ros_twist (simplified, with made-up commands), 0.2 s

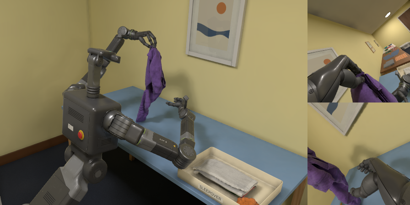R 582 -41 1004, -8 99 -7, 100 8 0, 62, tips 15 8 125, 21 86 126, 4 86 125, -12 86 122, -28 88 109. L 544 107 1331, 23 -70 -67, -21 64 -74, 3, tips 17 -34 125, 22 -52 126, 4 -52 126, -13 -47 121, -28 -49 109. Base. Camera -680 -1166 1721, 64 66 -40, 72 -69 3

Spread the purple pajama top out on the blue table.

right_twist: {linear: {x: 0.023, y: 0.105, z: 0.011}, angular: {x: 0.27, y: 0.02, z: 0.13}}
right_gripper: {position: 0.063}
right_thumb: {thumb_x: 0.000, thumb_y: 0.000, thumb_z: 0.000}
right_index: {index_x: 0.000, index_y: 0.000, index_z: 0.000}
right_middle: {middle_x: 0.000, middle_y: 0.000, middle_z: 0.000}
right_ring: {ring_x: 0.000, ring_y: 0.000, ring_z: 0.000}
right_little: {little_x: 0.000, little_y: 0.000, little_z: 0.000}
left_twist: {linear: {x: 0.000, y: 0.000, z: 0.000}, angular: {x: 0.00, y: 0.00, z: 0.00}}
left_gripper: {position: 0.000}
left_thumb: {thumb_x: 0.000, thumb_y: 0.000, thumb_z: 0.000}
left_index: {index_x: 0.000, index_y: 0.000, index_z: 0.000}
left_middle: {middle_x: 0.000, middle_y: 0.000, middle_z: 0.000}
left_ring: {ring_x: 0.000, ring_y: 0.000, ring_z: 0.000}
left_little: {little_x: 0.000, little_y: 0.000, little_z: 0.000}
cmd_vel: {linear: {x: 0.000, y: 0.000}, angular: {z: 0.00}}
